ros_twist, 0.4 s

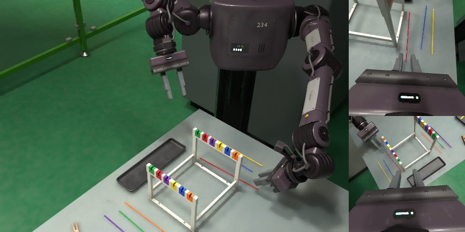R 460 -255 242, 57 27 -78, 34 -94 -8, 32. L 622 3 51, -39 -56 -73, -82 58 0, 20. Camera 1443 -227 991, -76 -3 -65, -4 100 0

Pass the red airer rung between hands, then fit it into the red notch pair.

right_twist: {linear: {x: -0.001, y: 0.000, z: 0.000}, angular: {x: 0.00, y: 0.00, z: 0.00}}
right_gripper: {position: 0.032}
left_twist: {linear: {x: -0.019, y: -0.024, z: -0.076}, angular: {x: 0.01, y: 0.02, z: 0.00}}
left_gripper: {position: 0.020}
